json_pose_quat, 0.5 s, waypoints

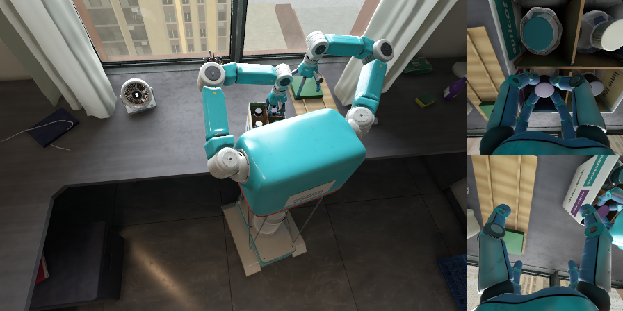R 340 -202 1077, 0 -1 -100, 70 72 -1, 126, tips 0 -71 123, 71 0 123, 0 71 123, -71 0 123. L 311 -65 984, 0 -1 -100, -46 89 -1, 27, tips 0 19 122, 20 0 123, 0 -22 123, -20 0 123. Base. Camera -351 424 1930, 46 -21 -87, -35 -94 4
{"right": {"position": [0.340, -0.202, 1.077], "rotation": [0.001, 0.377, 0.926, -0.004], "gripper": 0.126, "thumb": [0.000, -0.071, 0.123], "index": [0.071, 0.000, 0.123], "middle": [0.000, 0.071, 0.123], "ring": [-0.071, 0.000, 0.123]}, "left": {"position": [0.311, -0.065, 0.984], "rotation": [0.000, 0.237, -0.971, 0.006], "gripper": 0.027, "thumb": [0.000, 0.019, 0.122], "index": [0.020, 0.000, 0.123], "middle": [0.000, -0.022, 0.123], "ring": [-0.020, 0.000, 0.123]}, "base": [0.000, 0.000, 0.000]}

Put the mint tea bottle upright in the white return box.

{"right": {"index": [0.072, 0.000, 0.122]}, "left": {"position": [0.311, -0.064, 1.033], "gripper": 0.012, "thumb": [0.000, 0.017, 0.122], "index": [0.015, 0.000, 0.121], "middle": [0.000, -0.017, 0.121], "ring": [-0.015, 0.000, 0.121]}}
